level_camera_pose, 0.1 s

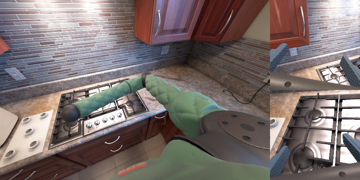R -424 527 369, -53 62 59, 74 0 67, 110. L -734 122 99, -6 7 100, 97 26 4, 110. Base. Head -27 44. Camera 700, 0 69 72, 100 -1 0
R394632342447562559574500567110 L316531275494507600597526504110 B500500500 E500500

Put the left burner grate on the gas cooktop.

R398628340445562556571500570110 L316530275494507600597526504110
